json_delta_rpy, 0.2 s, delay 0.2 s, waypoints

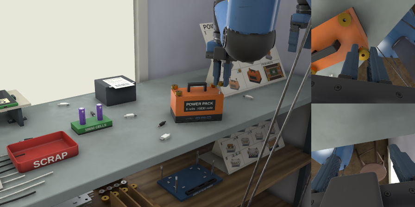R 351 -443 189, 0 0 -100, 0 -100 0, 94. L 361 -28 127, 0 0 -100, -91 -41 0, 20. Base. Camera -272 706 417, 75 -56 -36, -60 -80 0

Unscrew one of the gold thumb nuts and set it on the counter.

{"right": {"position": {"x": 0.2, "y": -0.4, "z": -0.1}}, "left": {"position": {"x": 5.7, "y": -22.6, "z": 0.6}, "rotation": {"roll": -0.2, "pitch": 0.0, "yaw": -45.2}, "grip": 0.12}, "base": {"forward": 0.2, "left": -0.2, "turn_left": 0.0}}
